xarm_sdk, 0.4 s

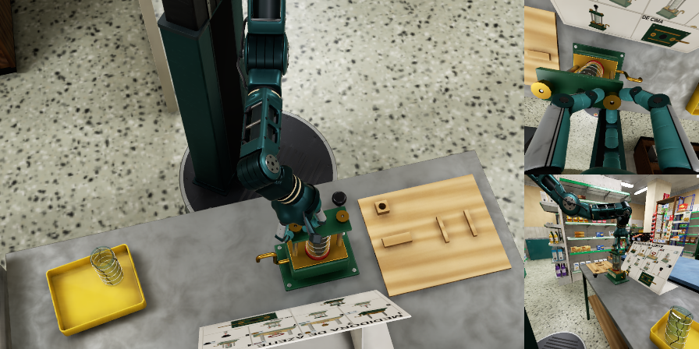R 332 -440 225, 0 0 -100, -95 -32 0, 27, tips 0 -22 152, 19 11 152, -18 11 153. Base. Camera 599 -1050 1668, -23 42 -88, 90 42 -4
arm.set_servo_cartesian([331.8, -439.8, 224.6, 179.8, -0.1, -71.5])
arm.set_gripper_position(153)
arm.move_thumb(0.0, -21.7, 152.2)
arm.move_index(19.1, 11.1, 151.9)
arm.move_middle(-18.3, 10.5, 152.5)
base.move(0.0, 0.0, 0.0)

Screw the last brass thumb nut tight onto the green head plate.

arm.set_servo_cartesian([331.0, -440.5, 225.2, 179.9, -0.2, -84.5])
arm.set_gripper_position(41)
arm.move_thumb(0.0, -11.8, 148.1)
arm.move_index(6.3, 4.0, 146.3)
arm.move_middle(-5.6, 3.6, 146.4)
